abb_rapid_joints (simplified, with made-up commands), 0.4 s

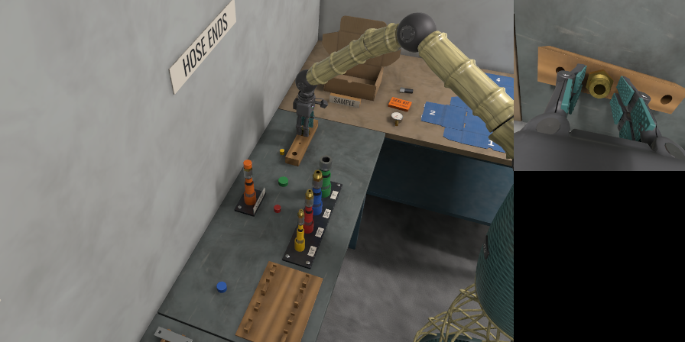R joints 119 38 -1 71 -24 -46 -9, 790 -664 68, 0 1 -100, 14 99 1, 50. Torso joints 714. Base. Camera 555 838 1388, 20 -66 -72, -97 -25 -4
MoveAbsJ [119.4,38.0,-0.6,70.8,-23.9,-46.1,-9.1], v10, fine, tool0;
g_MoveTo 50.4;
Set_torso [714.2];
Set_base [0.0,0.0,0.0];

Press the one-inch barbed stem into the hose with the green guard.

MoveAbsJ [119.3,38.1,-0.6,70.8,-23.8,-45.8,-9.1], v10, fine, tool0;
